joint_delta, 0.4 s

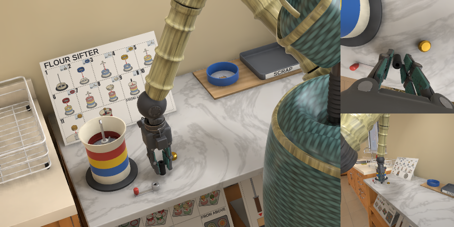R joints 135 5 17 118 -41 -25 81, 635 -106 42, 0 0 -100, -55 -84 0, 29. Torso joints 629. Camera -258 927 1208, 51 -63 -58, -82 -56 -11

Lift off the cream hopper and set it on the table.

R510503503504504493497513
